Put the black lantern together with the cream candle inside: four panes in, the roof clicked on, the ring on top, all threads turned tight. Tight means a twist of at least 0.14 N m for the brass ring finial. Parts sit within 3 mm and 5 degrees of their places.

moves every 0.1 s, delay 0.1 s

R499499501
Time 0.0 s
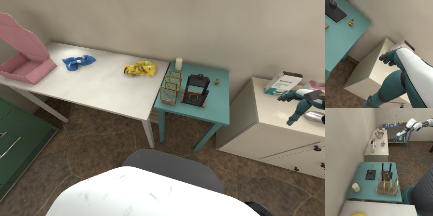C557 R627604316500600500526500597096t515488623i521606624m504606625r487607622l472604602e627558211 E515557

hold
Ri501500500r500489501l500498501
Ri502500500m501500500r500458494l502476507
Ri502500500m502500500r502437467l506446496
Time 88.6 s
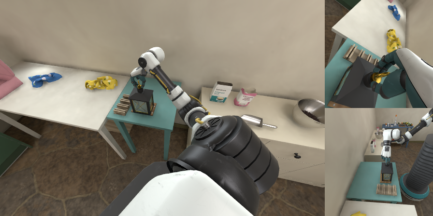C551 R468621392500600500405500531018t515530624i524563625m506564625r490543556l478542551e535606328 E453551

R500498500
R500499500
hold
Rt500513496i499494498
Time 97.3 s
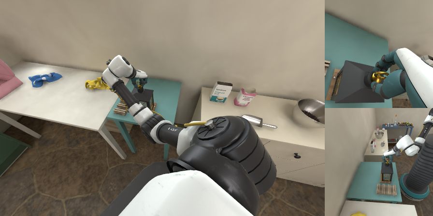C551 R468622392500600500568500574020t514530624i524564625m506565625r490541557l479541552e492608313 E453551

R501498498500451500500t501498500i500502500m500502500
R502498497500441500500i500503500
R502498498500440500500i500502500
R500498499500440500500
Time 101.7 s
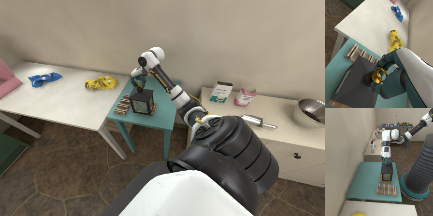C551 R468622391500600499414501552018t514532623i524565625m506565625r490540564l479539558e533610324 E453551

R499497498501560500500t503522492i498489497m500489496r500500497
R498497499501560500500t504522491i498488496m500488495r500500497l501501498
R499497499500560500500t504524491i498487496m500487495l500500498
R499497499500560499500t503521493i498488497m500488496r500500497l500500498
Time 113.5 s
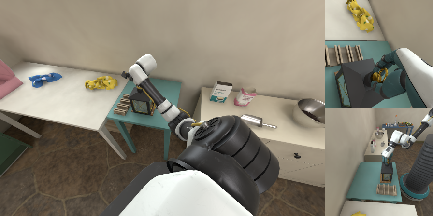C551 R467623391499600499473500596018t515531624i524563625m507564625r491540560l479540555e515617314 E453551

R499497499500560499500t501514496i499494499m499493498r500501497l500501498
R500497499500559499500t501512497i499495499m500494498l500501498
R500497499500560499500t501510497i499496499m500495498
R500497499500553499500t501507498i499497499m500496499
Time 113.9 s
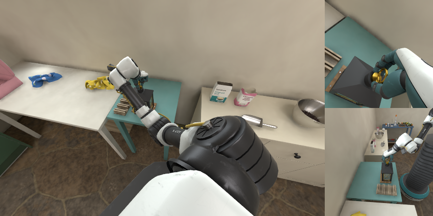C551 R468623392499600499550501587019t514530624i524564625m506564625r491541557l479541552e496611312 E453551

R500497498501516499500t500503500i500499500m500499500
R500498498500475499500t500499500i500501500m500501500r500500501l500500501
R501498498500448500500t500497500i500503500m500503500
R501498498500442500500
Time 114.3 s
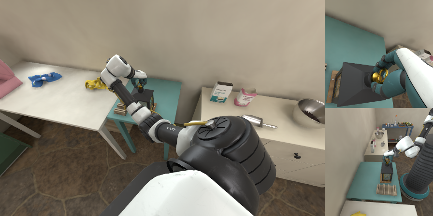C551 R468622392500600499540501592023t514528624i524565625m506566625r491541558l478541553e498613311 E453551

R501498498501441500500
R500498499501441500500t500499500r500500501l500499501
R500498499500440500500t501499500i500501500r500499504l501498503
R500498499500440500500
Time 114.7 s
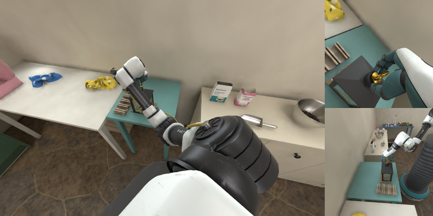C551 R468622392501600500464500593026t514526624i524567625m506568626r491540560l479540554e517616315 E453551

R500498498499440501500r500499503l501498503
R500498498499441501500t500504500i500496500m500496499r499500505l500500504
R500498498499441501500t501513497i499494498m500493497r499501503l500501503
R500497499500448501500t500503500i500497500m500497500r499501503l500501502
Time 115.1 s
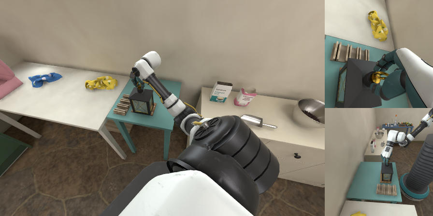C551 R467623392501600500408501539021t515529624i523565625m506565625r490540565l479539559e533608326 E453551

R499497499500485501500t501512496i499494498m500494498r500501500
R499497498500526501500t502525491i498487496m500488495r500500497l500500497
R499498497500552501500t503533486i498483494m499485493
R499497498500559501500t503530487i498486495m499487494r500500497l501500497
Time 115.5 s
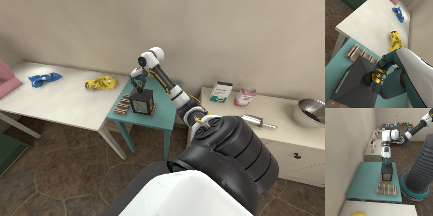C551 R468623391501600500409501541018t515531623i523564625m506563624r490541564l479539558e533609324 E453551

R499497499500561501500t504528488r500500497l501501498
R498496499500560500500t504524491i498488496m500488495l501501498
R499496499500560500500t503521493i498489497m501490496r500500497l500500498
R499497499500561500500t503517494i499491497m501492497l500500498
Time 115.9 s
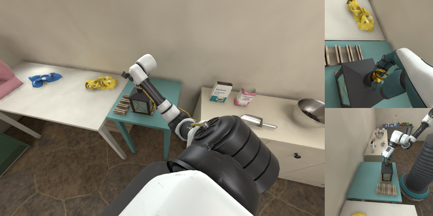C551 R467623391500600499464501593017t514531623i524563625m505563624r490540560l479540555e514617314 E453551

R499497499501561499500t503513496i499493498m500494498r500501497l500500498
R499497499500561499500t502509498i499496499m500496499
R499497499500561499500t501503500i499499500m500498500r500500501l500500501
R499497499501557499500t500499500i500501500m500501500
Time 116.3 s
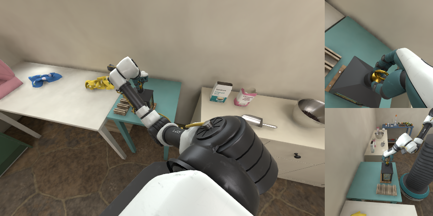C551 R468623392499600499549501587020t514529624i524564625m506564625r490541558l479540553e496611312 E453551

R499497499501539499500t500498500i500503500m500503500
Ri500503500
Rm500501499
Ri500499500
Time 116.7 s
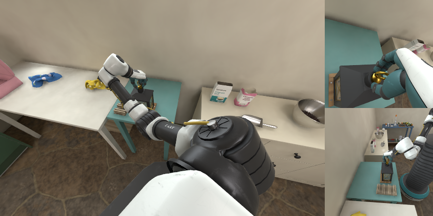C551 R468622392500600500576500566024t514528624i524567625m506567625r490540559l478540554e490606314 E453551

Rt501498500i500499500r500500502l500500501
hold
R500498498500497500500i500501500m500500501l500500502
R500498498500478500500r500500502
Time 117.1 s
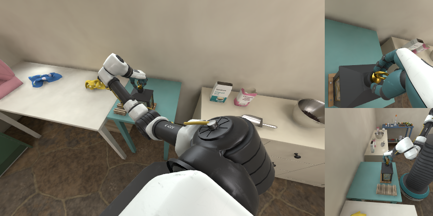C551 R467622392500600500575500566025t514526624i524566625m506567624r490540561l478540555e490606314 E453551

R501498498500456500500i500501500r500500503l500500502
R502498498500441500500i500501500r500500502
R502498497501438500500r500500502l500500502
R501498498501438500500m500501500r500500502
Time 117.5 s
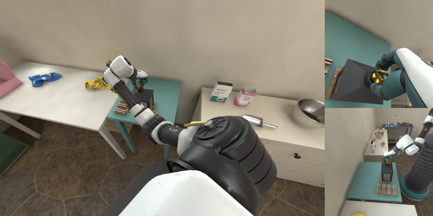C551 R468622392500600500518500598026t514526624i524567625m506567625r490540564l478540557e503615311 E453551

R500498498500439500500
R500498499500439500500l501500501
R500498499500439500500l501499501
R500498499500441501500
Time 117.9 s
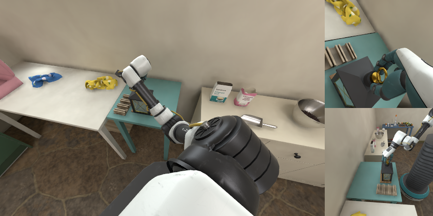C551 R468622392501600500449500586027t514526624i524568625m506568625r490540565l478540559e524615319 E453551

R500498498499441501500
R500499498499441500500
R500498499499441500500
R500498501499442501500
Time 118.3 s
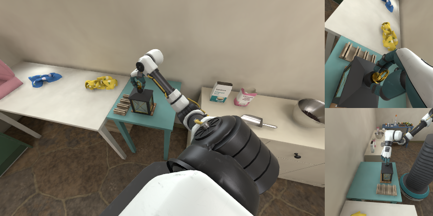C551 R467623391501600501401501515027t514526624i524568625m506568625r490540566l479539559e532605329 E453551

R500497501499442501500m500499500
R500493498500455501500t501504500i500499500m500498500
R500487494500475500500t502516496i499493498m500492497r500500498l500500498
R502483494500492500500t501507499i500497500m500496499r499500500l501500500
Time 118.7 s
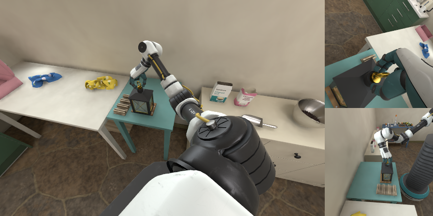C551 R468621391500600500409500459024t515528624i524567625m506567625r490540566l479539559e521595336 E453551

R502483495t501511497i499494499m500494498r500500499l500500499
R501487497500512500500t501507498i500496499m500496499r500501498l500501498
R499493498500531499500t501509497i499494498m500495498r500500497l500500498
R498497498500534500500t500491503i501504502m500504502r500500502l500500502
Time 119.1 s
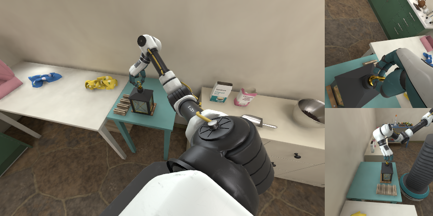C551 R468617390500600500406500465007t515538622i523560623m506559623r490541563l479540557e525596335 E453551

R498497497500522501500t501488503i501505502m500506503r500500502l500500502
Rt501488503m500506503r500500502l500500502
Rt501493501r500500501
Rt500501500m500501500
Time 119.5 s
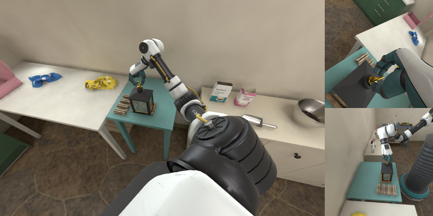C551 R467616390500600500401500490023t515527625i524564625m506565626r490540565l478539559e529599334 E453551

Rm500499499
hold
R501498498t500502500
R502498498
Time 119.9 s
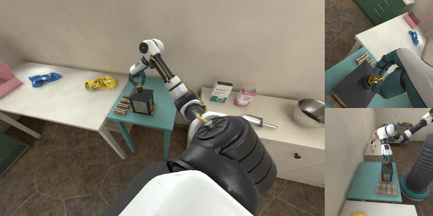C551 R468616390500600500401500490021t515528625i524564625m506565625r490540566l478539559e530599334 E453551

hold
hold
hold
R499498498501506500500
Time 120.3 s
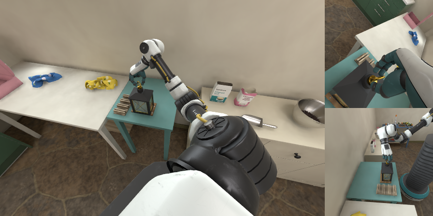C551 R468616390500600500401500490020t515529625i524564625m506565625r490540566l478539559e530599334 E453551

R499498498501513500500
R499498498500517500500
R499498498500517500500
R499498499500517500500
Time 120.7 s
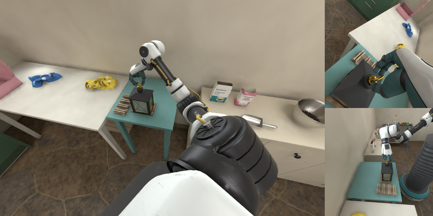C551 R467616390500600500401500511021t514528625i524564625m506565625r490540566l478539559e533602332 E453551

R499498499500517500500
R499498499500517500500m500498500
R499498499500517500500t502502499
R499498499501518500500t503503499
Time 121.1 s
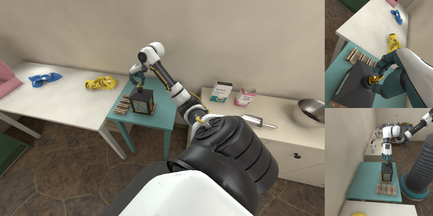C551 R467616390500600500405500531023t513527625i524564625m507566626r490540566l478539559e534605329 E453551

R500498499501517500500m499497499
R500499499500513500500t504504499m499496499
R500498499500509500500t505505499
R500499500500507499500m498495498
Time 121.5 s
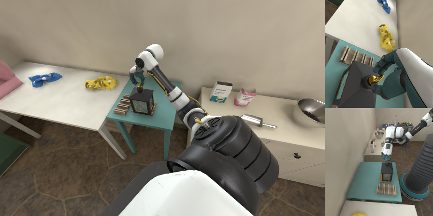C551 R467616390499600500412499548024t513526624i524564625m507567626r490540566l478539559e533607327 E453551

R500499500500506499500t506506499m498494498
R500499500500506500500t505507499
R500498499500500500500t503507498i500498499m499495498
Rt501512497i499496499m500493497r500500498l501500498
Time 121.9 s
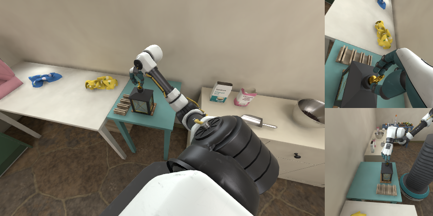C551 R467616390500600500415500552024t515526625i524564625m506567626r490540566l478539559e532608326 E453551

Rt500517495i499494498m500491496r500500497
Rt501517496i499495499l501500497
Rm499491497r500500497
Rt503513497m499495499r500500497l500500498
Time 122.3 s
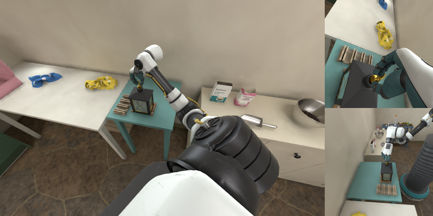C551 R467616390500600500414500551013t514532624i523558623m507562624r490540563l479539556e532608327 E453551

Rt502509498i500501501m499497500r500500497l500500498
R497498501501504500500t502505499i501503501m500499500r500500497l500501498
R496498501501509500500t502503499i501504501m500501500l500501498
R496498501501514500500t502502499r500501498
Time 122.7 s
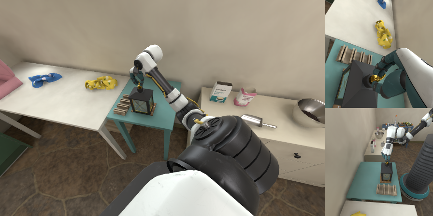C551 R467616391500600500417500555016t513530624i523560624m507562624r490540559l479540554e531609326 E453551

R497498501500515500500t502502499i500503500r499502500
R498498501500516500500m500502501r499501501l500500501
R498498501500516500500t500501500r500500502l500500502
R499498500500515500500t500503499m500501500r500500502
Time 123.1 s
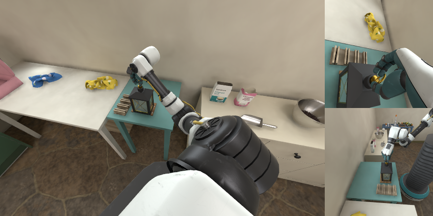C551 R466616391500600500430500571017t515530624i523563624m507562625r490541560l478540554e526611323 E453551

R500498500500515500500t501507499i500497500m499498499r500500501
R500499500501516500500t500499501i500501501m500502501
R500499500501516500500m499502501r500499505l501499505
R501499500500515499500m499503501
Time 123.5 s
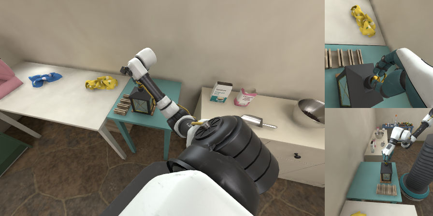C551 R466616391499600501446499584017t515531624i523563625m507563625r490541562l478540556e521614320 E453551

hold
R502499499500504499500l500500501
hold
hold
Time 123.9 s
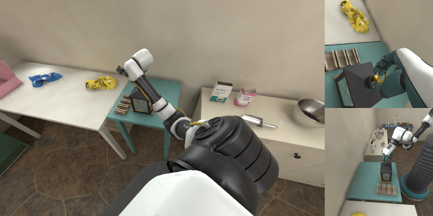C551 R466616391500600501453499588020t515530624i523564625m506566626r490540566l479539560e518614319 E453551

R500498499500500500500m499499500
hold
hold
hold
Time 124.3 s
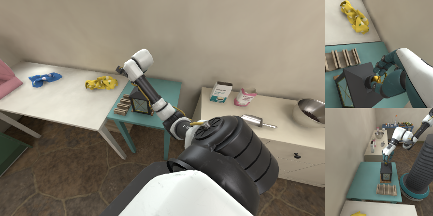C551 R466616391499600501453499588020t515530625i523564625m506565625r490540566l479539560e518614319 E453551

hold
R505499503500492499500t500495500i500505500m500504500
R508500507500485499500t500485500i500516500m499517500
R508499507500480499500m499520500
R504497503500479499500m499518499
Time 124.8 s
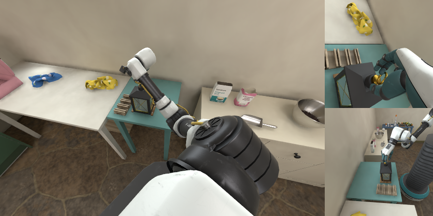C551 R467616393500600500440500580043t515518625i523577626m506577625r490540566l479539560e524612322 E453551

R501491499500480500500m499511499
R499484497500483500500m501499500
R499477496500489500500m501494501
R498474495
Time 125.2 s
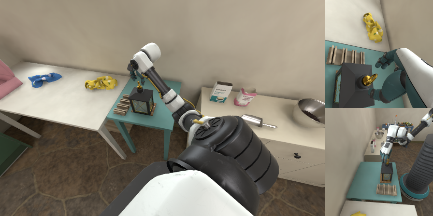C551 R467612393501600500424500565052t515515624i523580625m506583625r490540566l479539560e527608326 E453551

R493474487500500500500
R488478477500503500500
R481485464500506500500
R477492456500508500500
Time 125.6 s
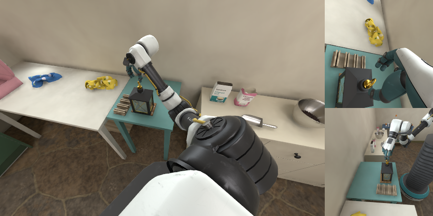C551 R463604386500600501425500567050t515515624i523580625m506580625r490540566l479539560e520608325 E453551

R475497452500509500500
R476498454499509500500
R479498459499509500500
R483498466500509500500
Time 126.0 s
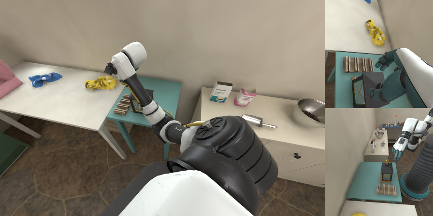C551 R454603368500600500435500576050t515515624i523580625m506580625r490540566l479539560e501615310 E453551

R487499474500509499500
R491499481500508499500
R494499489
hold
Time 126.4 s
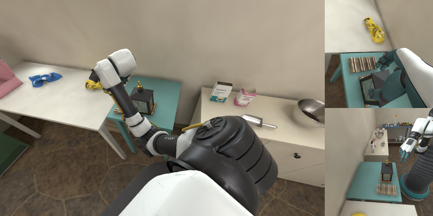C551 R451603362500600500442500581050t515515624i523580625m506580625r490540566l479539560e489615299 E453551

hold
R501498499500500500500
hold
hold
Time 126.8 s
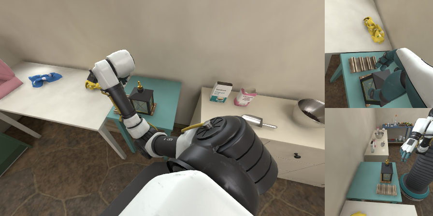C551 R451603361500600500442500581050t515515624i523580625m506580625r490540566l479539560e489615299 E453551

hold
hold
hold
hold
